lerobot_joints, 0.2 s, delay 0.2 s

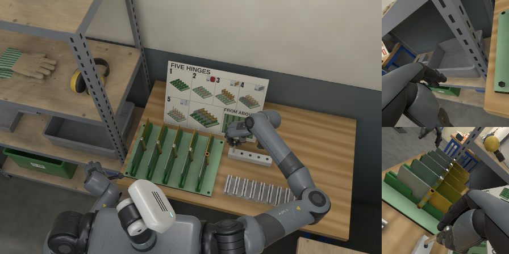R joints 41 67 -45 98 105 -63 -54, 558 -232 134, 0 1 -100, 16 99 1, 0, tips 17 37 123, 24 54 125, 6 54 125, -13 41 59. L joints -26 26 -20 132 -17 -79 60, 385 294 56, 0 0 -100, -82 -57 0, 96, tips 17 13 122, 29 -106 123, 6 -107 125, -18 -107 121. Torso joints 785. Base. Camera -193 -179 1537, 50 8 -86, 11 -99 -3
{"right_j1.pos": 41.0, "right_j2.pos": 67.3, "right_j3.pos": -44.9, "right_j4.pos": 97.9, "right_j5.pos": 105.4, "right_j6.pos": -62.9, "right_j7.pos": -54.4, "right_grip.pos": 0, "right_thumb_x.pos": 16.6, "right_thumb_y.pos": 37.1, "right_thumb_z.pos": 123.2, "right_index_x.pos": 24.1, "right_index_y.pos": 53.8, "right_index_z.pos": 124.5, "right_middle_x.pos": 5.6, "right_middle_y.pos": 54.0, "right_middle_z.pos": 125.0, "right_ring_x.pos": -13.4, "right_ring_y.pos": 41.3, "right_ring_z.pos": 58.9, "left_j1.pos": -26.3, "left_j2.pos": 25.5, "left_j3.pos": -20.1, "left_j4.pos": 131.9, "left_j5.pos": -17.5, "left_j6.pos": -78.6, "left_j7.pos": 59.9, "left_grip.pos": 100, "left_thumb_x.pos": 16.9, "left_thumb_y.pos": 12.7, "left_thumb_z.pos": 122.0, "left_index_x.pos": 29.1, "left_index_y.pos": -106.0, "left_index_z.pos": 123.5, "left_middle_x.pos": 5.6, "left_middle_y.pos": -106.9, "left_middle_z.pos": 124.6, "left_ring_x.pos": -18.0, "left_ring_y.pos": -107.0, "left_ring_z.pos": 121.0, "t1.pos": 784.6, "forward.pos": 0.0, "left.pos": 0.0, "turn_left.pos": 0.0}

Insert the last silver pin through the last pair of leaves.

{"right_j1.pos": 45.3, "right_j2.pos": 71.2, "right_j3.pos": -44.1, "right_j4.pos": 109.2, "right_j5.pos": 105.4, "right_j6.pos": -63.1, "right_j7.pos": -42.1, "right_grip.pos": 0, "right_thumb_x.pos": 16.7, "right_thumb_y.pos": 43.6, "right_thumb_z.pos": 121.2, "right_index_x.pos": 24.1, "right_index_y.pos": 50.3, "right_index_z.pos": 123.5, "right_middle_x.pos": 5.6, "right_middle_y.pos": 49.1, "right_middle_z.pos": 123.0, "right_ring_x.pos": -13.4, "right_ring_y.pos": 42.7, "right_ring_z.pos": 57.1, "left_j1.pos": -26.3, "left_j2.pos": 25.5, "left_j3.pos": -20.1, "left_j4.pos": 131.9, "left_j5.pos": -17.5, "left_j6.pos": -78.7, "left_j7.pos": 59.9, "left_grip.pos": 100, "left_thumb_x.pos": 16.9, "left_thumb_y.pos": 12.6, "left_thumb_z.pos": 122.0, "left_index_x.pos": 29.1, "left_index_y.pos": -106.0, "left_index_z.pos": 123.5, "left_middle_x.pos": 5.6, "left_middle_y.pos": -106.9, "left_middle_z.pos": 124.6, "left_ring_x.pos": -18.0, "left_ring_y.pos": -107.0, "left_ring_z.pos": 121.0, "t1.pos": 784.4, "forward.pos": 0.0, "left.pos": 0.0, "turn_left.pos": 0.0}
